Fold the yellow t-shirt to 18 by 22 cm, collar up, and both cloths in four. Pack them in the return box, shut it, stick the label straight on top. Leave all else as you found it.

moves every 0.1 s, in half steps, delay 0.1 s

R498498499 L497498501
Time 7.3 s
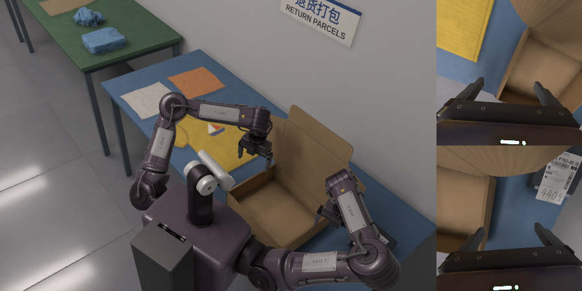C545 R610777426500600500583500444110e597694352 L543767497500600500583500445110e468691486

B500502499
L497500498 B501507498
B502514496
B504521494
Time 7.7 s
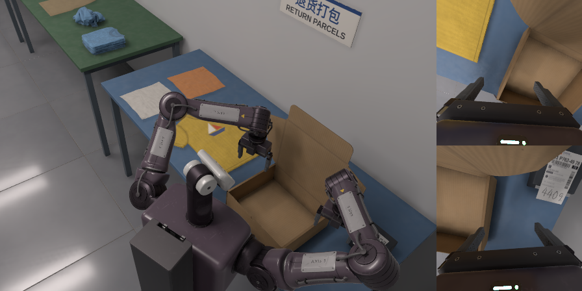C545 R609777426499600500583501444110e596694353 L542767497499600500583501444110e467691487

B505528492
B506535490
L497498501 B507540488
R496498499 B508545486
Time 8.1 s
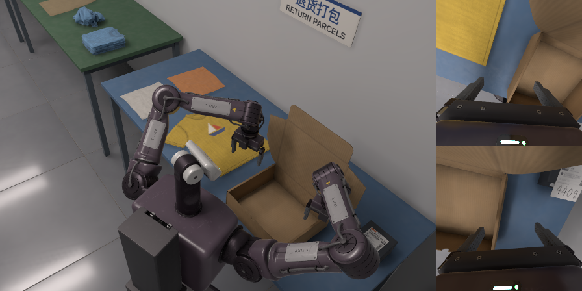C545 R599777433500600500581500442110e586694359 L535767506500600500581500442110e461691496

B508551485
B509555483
B510559482
B511562481
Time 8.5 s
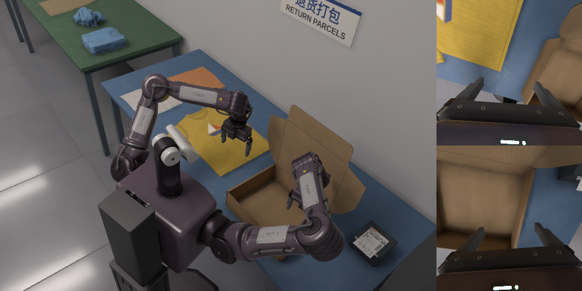C545 R584776443500600500578500438110e569694370 L524767519500600500578500438110e450691512

B512565481
B512567480
B512568479
B512569479
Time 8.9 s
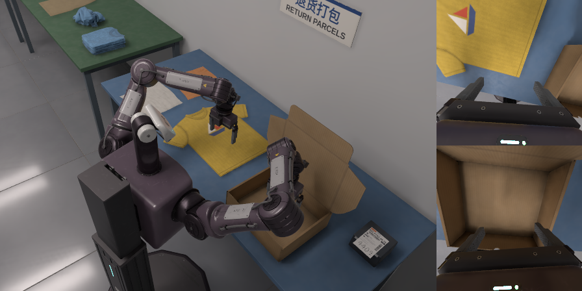C545 R566777459500600500574500433110e547694385 L511767538500600500575500433110e437691535

B512569479
B512569479
B512567480
B511565481
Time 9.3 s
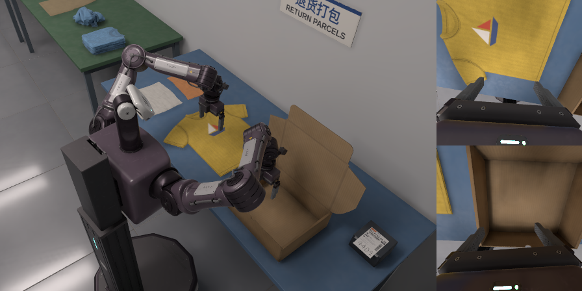C545 R548776475500600500570500428110e524694403 L498767558500600500570500429110e424691560

B511562481
B511558482
B510554484
B508550485
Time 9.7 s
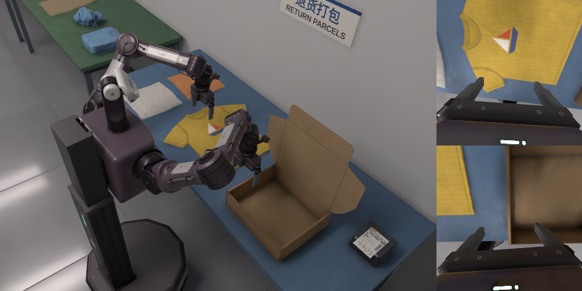C545 R533776491500600500566500425110e504694421 L488767577500600500566500425110e414691583

B507545486
B507539488
B506533490
B504527492
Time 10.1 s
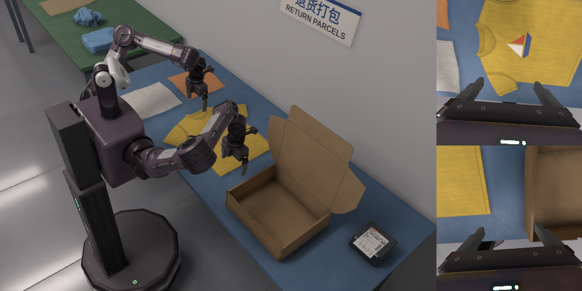C545 R523776503500600500563500422110e491694435 L481767590500600500563500422110e407691601

B503521494
B502514496
B501507498
hold
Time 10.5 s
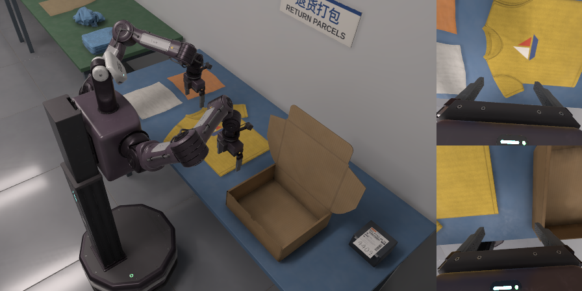C545 R519776508500600500561500421110e484694441 L478767596500600500561500421110e404691609

hold
hold
hold
hold
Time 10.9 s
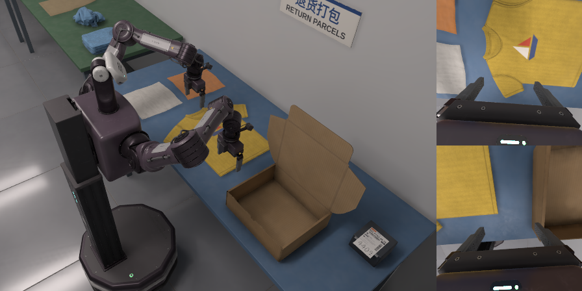C545 R519777507500600500561500421110e484694442 L479767595500600500561500421110e404691609

hold
R497496501
R498494499
R498490499e502490504 Le505496503
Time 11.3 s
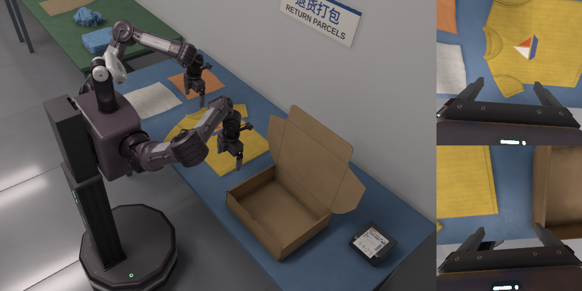C545 R519776508500600500561500421110e484694442 L479767596500600500561500421110e404691609

R496486499e504484505 L497500501e507492504
R496484499e504482505 Le506492506
R497482501e504482505 Le507492507
R497478501e504478505 Le507490507
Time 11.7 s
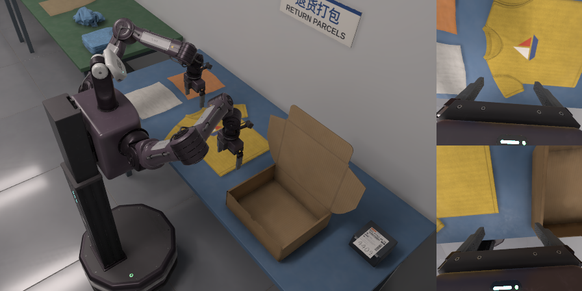C545 R519773507500600500561500421110e484691442 L479767596500600500561500421110e405689610

R497474501e502476504 Le507488507
R497472501e502472504 Le509488508
R497468501e504470505 Le509486508
R497466501e504466505 Le509484508
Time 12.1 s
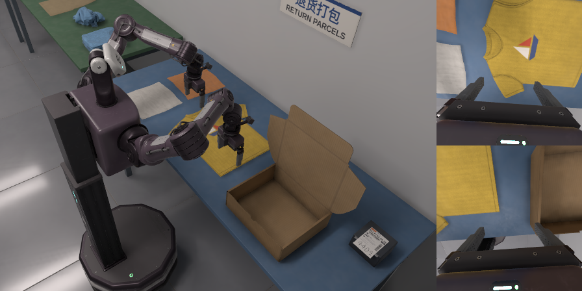C545 R519768508500600500561500421110e484686442 L479767596500600500561500421110e405686612

R497466501e502464504 Le510482509
R496464499e502462504 Le510482509
R496460499e502460504 Le510482509
R497458501e504460505 Le512480508
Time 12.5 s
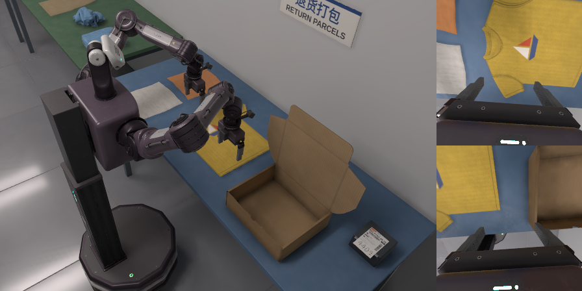C545 R519760508500600500561500421110e484679442 L479767596499600500561500421110e407682615

R498458499e503458507 L497500501e512480508
R498458499e501458506 Le513482509
R497454501e501458506 Le512480508
R497454501e501458506 Le513480506
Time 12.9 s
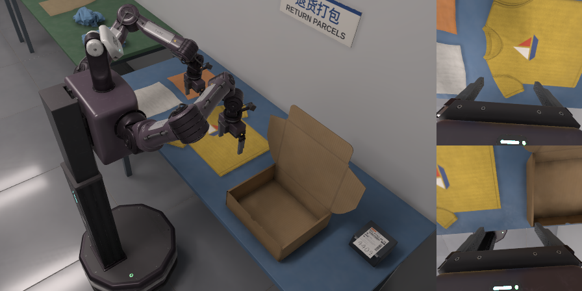C545 R519750507500600500561500421110e484670442 L479767596499600500561500421110e409677617

R496454499e501458506 Le513482506
R496454499e501458506 Le513482506
R497458501e503458507 Le514482505
R497460501e503458507 Le514482505
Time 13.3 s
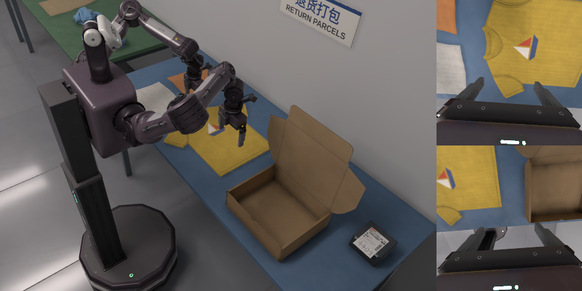C545 R519740507500600500561500421110e483660442 L479767596499600500561500421110e411673618

R496458499e504458505 Le514482505
R496456499e504458505 Le515480503
R497456501e503456507 Le513480502
R497456501e503458507 Le513482502
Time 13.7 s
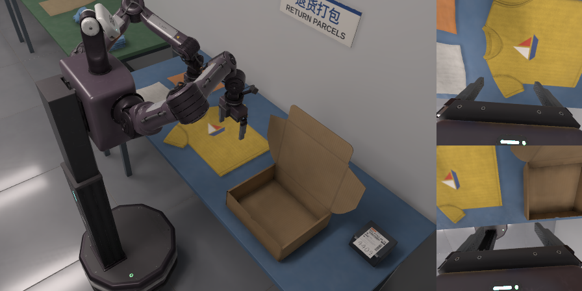C545 R519731507500600500561500421110e483651441 L479767596499600500561500421110e413668619

R497460501e503460507 Le513484502
R496462499e503460507 Le513484502
R496462499e504460505 Le514484500
R496462499e506460506 Le514484500
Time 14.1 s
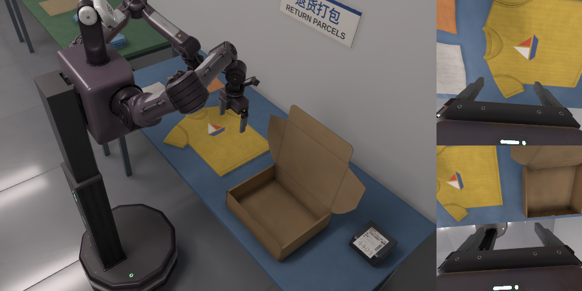C545 R519722507500600500561500421110e483642442 L479767596499600500561500421110e416664620

R496464499e506460506 Le514484500
R497466501e506460506 L497498501e513484499
R497470501e506466506 Le511486498
R497472501e506472506 Le510490500
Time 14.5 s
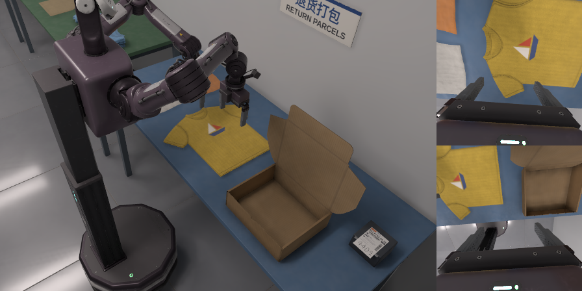C545 R519715507500600500561500421110e484634441 L479767596500600500561500421110e418660620

R497474501e503476507 Le508492498
R496476499e503478507 Le507492497
R496480499e503480507 L496496499e507494497
R497484501e503482507 Le506496499
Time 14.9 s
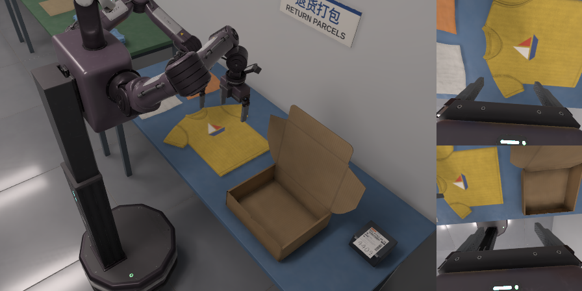C545 R519710507500600500561500421110e484628441 L479767596499600500561500421110e420657620

R497486501e503486507
R496490499e503490507
R496494499 L497498501
hold
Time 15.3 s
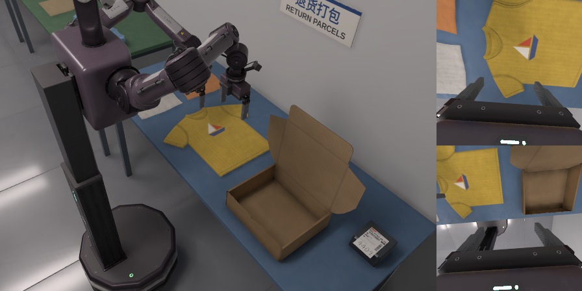C545 R519708507500600500561500421110e484626441 L479767596500600500561500421110e420656620

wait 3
R498496499500498500500
R502498494501496498500
R504500491503494499500
R505502486503490499500
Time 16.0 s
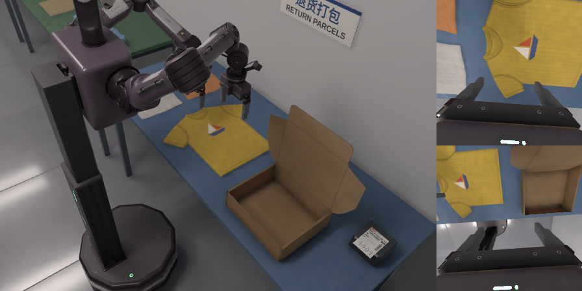C545 R520708507500600500562500422110e484626441 L479767596500600500561500421110e420656620

R508502484504488498500
R510502482506486499500
R512504479506484499500
R511508476506480499500
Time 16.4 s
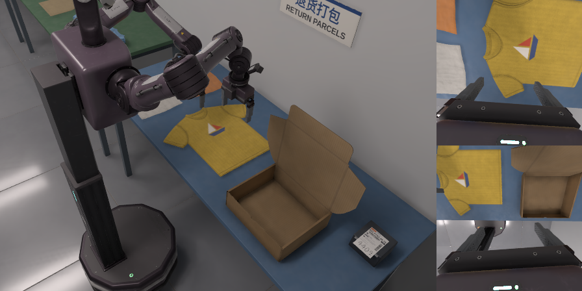C545 R522709503500600504569503428110e483629437 L479767596500600500561500421110e420656620

R512510475507478497500e493512481
R513512473507476497500
R511516473508472496500
R511522473508468496500
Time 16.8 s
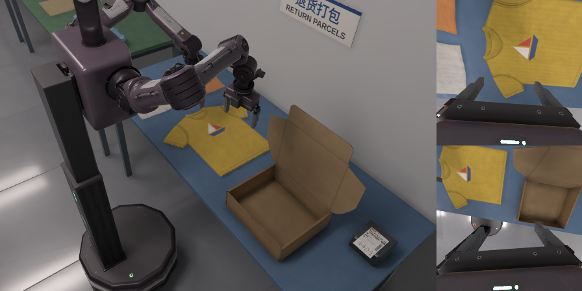C545 R526711498500600509580505441110e481632431 L479767596500600500561500421110e420656620

R510524475509466497500
R506528477509464497500
R503534481509460494500e502540475
R501538484510456492500e504548476
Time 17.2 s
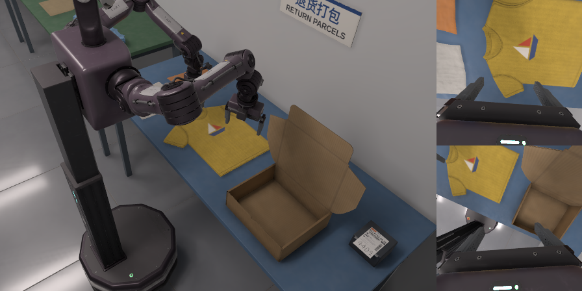C545 R529717492499599517593507464110e480639424 L479767596500600500561500421110e420656620

R498542489512452493500e505548479
R494546494512450493500e508548484
R492548502511448491500e512552489
R489550509512444489500e512556489
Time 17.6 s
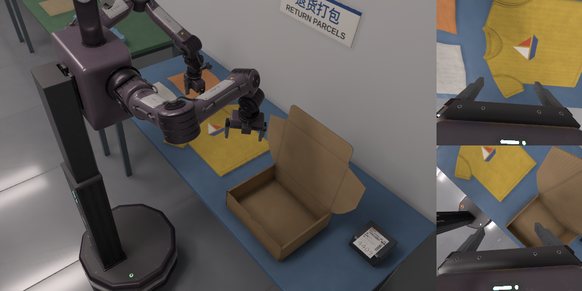C545 R529727490497597525600503500110e480650419 L479767596500600500561500421110e420656620

R484552516512440489500e516558494
R482554524512438486500e520560499
R477554530512434486500e524558504
R475552536513432485500e527556511
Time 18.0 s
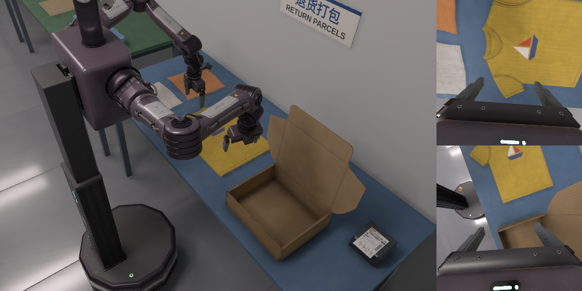C545 R527740493492595531589493544110e482662417 L479767596500600500561500421110e420656620

R473552540514430483500e527556513
R473548544512428482500
R469548546513426480500
R468544548513426480500e531540528 Le502502497
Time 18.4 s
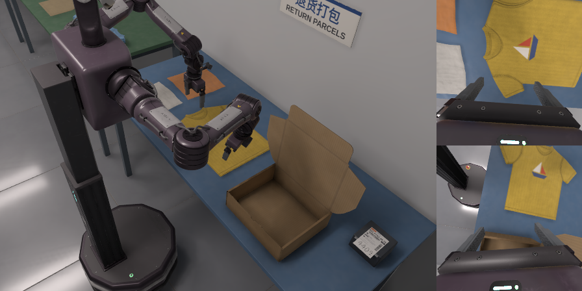C545 R522751502485593535552478582110e488673420 L479767596500600500561500421110e420656620

R468540548512426479500e534534532
R469538549511420476500e535530538
R465538544511422476500e534528540
R469534539510424478500e532522541
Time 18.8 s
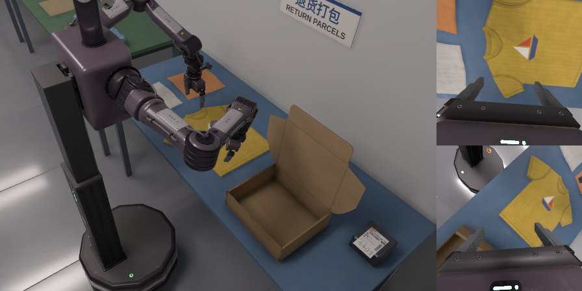C545 R516761513480592533494465594110e494680427 L479767596500600500561500421110e420656620

R472530534508424477500e533514544
R476528532508424477500e532510546
R478526529506426477500e529506543
R482524524506428477500e527502545
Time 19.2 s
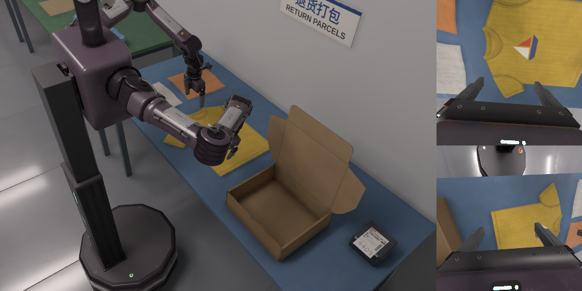C545 R510769521478594527438465570110e501683435 L479767596500600500561500421110e420656620

R486520517505432479500e526494544
R489518512502434479500e524490543
R494516508499436480500e523490545
R498514506498440482500e519490540
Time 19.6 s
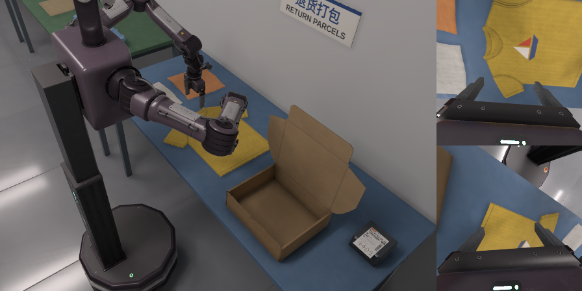C545 R507774525482597518406477526110e506682444 L479767596500600500561500421110e420656620

R502512504498444484500e516490537
R504510501498446484500e514488533
R506508499496450485500e514484533
R507506497495456487500e512486532
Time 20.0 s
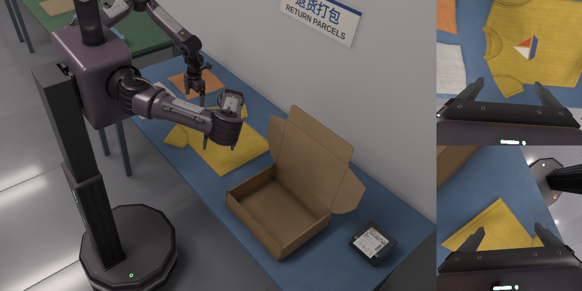C545 R508777526488599510402490482110e510679452 L479767596500600500561500421110e421656620

R509502497496462488500e510482528
R508502496495466489500e508486524
R509502494494470491500e507488522
R508502496496476492500e505492521
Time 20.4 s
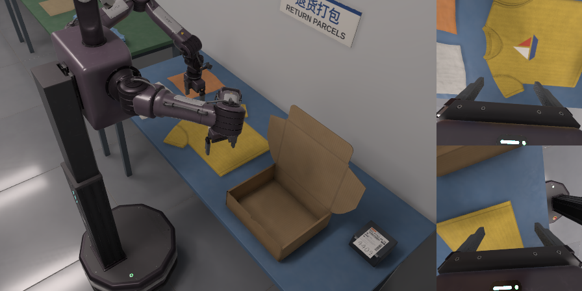C545 R511779525495600504412497453110e512676457 L479767596500600500561500421110e420656620

R507500497497480493500e504492515
R503498495498484496500
R502498497497490498500
R501498498498496499500
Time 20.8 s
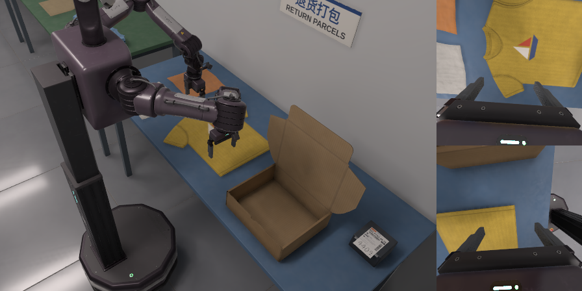C545 R513779525499600501420500439110e512674459 L479767596500600500561500421110e420656620

R497498501
hold
hold
hold
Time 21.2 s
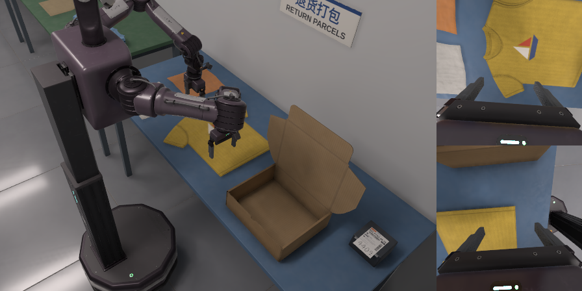C545 R513779524500600500422500438110e512674460 L479767596500600500561500421110e420656620

hold
hold
R496496499
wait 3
R497500501500500500460 L494502498500504500460
R497504501500500500460 L490506493500510500460e499514504
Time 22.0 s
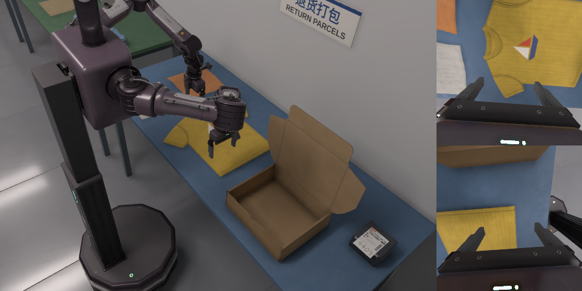C545 R513779524500600500421500438110e512674459 L479767596500600500561500421110e420656620

R497506501500500500460 L485510490500516500460e495522511
R497508501 L482514490500522500500e494526513
R498510499499500497460 L480518487500526500500e499530509
R498512499499500497460 L477520484500528500460e495528511
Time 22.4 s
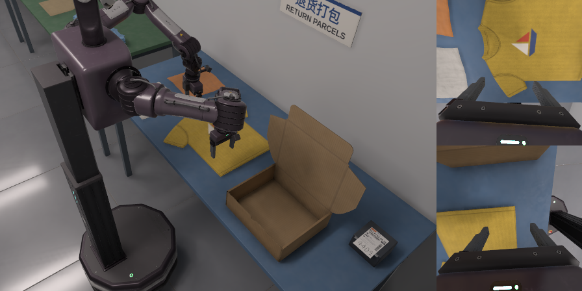C545 R513780524499600500421500438083e512675460 L476769594500600500551500414098e419660622

R497512498500500500470 L476520482500530500460e496528509
R497512498 L477520484500530500470
R497510501 L478520483501530498500
R497512501 L476522482500530500500
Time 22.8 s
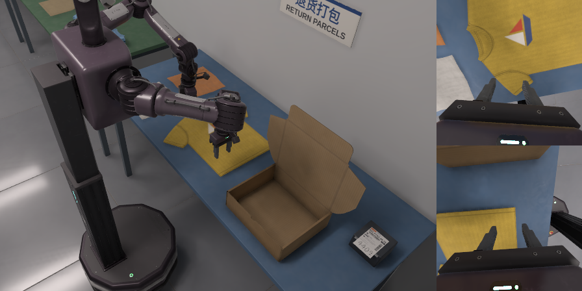C545 R513783524500600500421500438047e513676461 L472774590499600500531500405051e419665624

R499512502 L478520483500530500500
R500512500 L477520484498530499500
R498510499 L475520483498530499500
R498510499 L477520484500530500500
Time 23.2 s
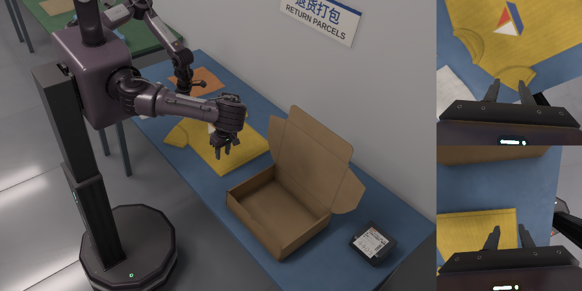C545 R513787524500600500421500438040e513677462 L467779586500600500507500400040e419666624

R497512501 L475520483500530500500
R497512501 L476520482500530500500
R498512499 L478520483500530500500e503522499
R498512499 L477520484501530498500
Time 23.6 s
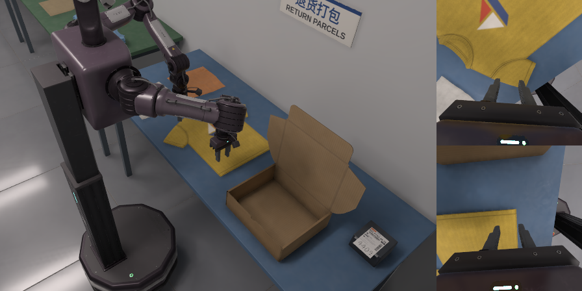C545 R513790524500600500421500438040e513678462 L462784582500600500484500401040e420668623

R497512501 L477520484500530500500
R497510501 L477520484500530500500e503522499
R498512499 L478520483500530500500e497530505
R498512499e502504511 L477520484500530500500e499522502
